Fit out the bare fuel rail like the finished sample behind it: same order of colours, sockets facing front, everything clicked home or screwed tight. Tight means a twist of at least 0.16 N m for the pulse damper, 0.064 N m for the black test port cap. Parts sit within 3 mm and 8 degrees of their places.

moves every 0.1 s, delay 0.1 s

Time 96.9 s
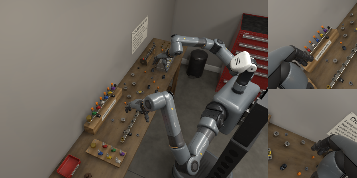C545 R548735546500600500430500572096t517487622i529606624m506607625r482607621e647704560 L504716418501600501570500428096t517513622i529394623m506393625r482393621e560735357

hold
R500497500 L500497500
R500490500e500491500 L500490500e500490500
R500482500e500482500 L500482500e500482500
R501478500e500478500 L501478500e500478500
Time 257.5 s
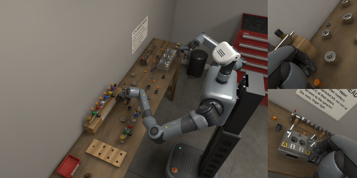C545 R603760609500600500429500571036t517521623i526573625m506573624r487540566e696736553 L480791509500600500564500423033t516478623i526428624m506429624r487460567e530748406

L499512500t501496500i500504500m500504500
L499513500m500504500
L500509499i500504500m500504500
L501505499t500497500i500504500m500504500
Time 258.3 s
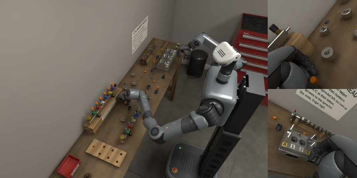C545 R603760609500600500429500571036t517521623i526573625m506573624r487540566e696736553 L480796509500600500564500423020t517473623i525437624m506438624r487460567e531749406

Lt500496500i500504500m500505500
Lt500496500i500504500m500505500
Lt500495500i500504500m500505500
Lt500495500i500504500m500505500
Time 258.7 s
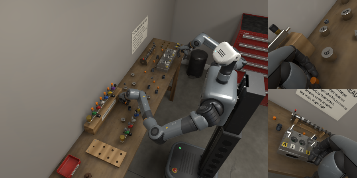C545 R603760609500600500429500571036t517521623i526573625m506573624r487540566e696736553 L480796509500600500564500423013t517472624i525442624m506444624r487460567e531749406

Lt500494500i500504500m500505500
Lt500498500i500505500m500501500
Lt500495499i500501500m500501499
L499500500t501489497i500503498m500504498r500500498
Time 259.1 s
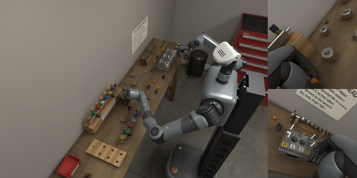C545 R603760609500600500429500571036t517521623i526573625m506573624r487540566e696736553 L480795509500600500564500423009t517471624i524445625m506447625r487460567e531749407

L500486498t502483495i500505497m500506497r500500497
L500469495500499500500i499507497m500507496r500500497
L502463481500498500500t501485495i499508497m500508496r500500497
L505466466500497500500t501486496i499509497m500507497r500500497
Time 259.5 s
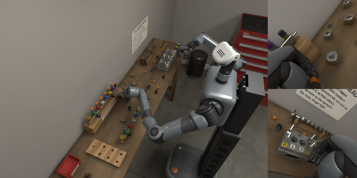C545 R603760609500600500429500571036t517521623i526573625m506573624r487540566e696736553 L480787508500600500565500424005t517468623i524444625m506448624r487460564e530747405

L507473455500496499500r500500497e505488458
L507479450500495499500r500500497e509487454
L507482449500495500500
L507483449500496500500r500499497
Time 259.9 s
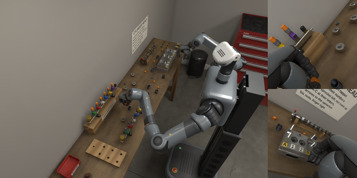C545 R603760609500600500429500571036t517521623i526573625m506573624r487540566e696736553 L483776488500600501569501428005t517468623i524444625m506448624r487460560e532742388

L508483450499496499500
L508483449499496499500
L507485449499496499500r500499499
L507488449500496499500
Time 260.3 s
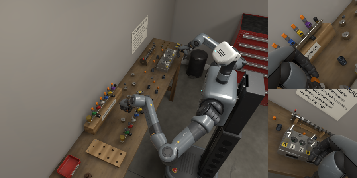C545 R603760609500600500429500571036t517521623i526573625m506573624r487540566e696736553 L485769466499600500574501432005t517468623i524444625m506448624r487459557e540736369

L506496457500496499500
L505503468
L503504483499499500500
hold
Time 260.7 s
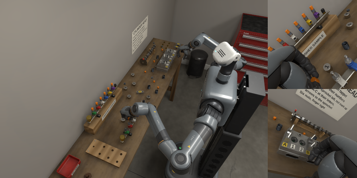C545 R603760609500600500429500571036t517521623i526573625m506573624r487540566e696736553 L488768449500600500577501436005t517468623i524444625m506448624r487458557e552725354

hold
hold
hold
L501502495
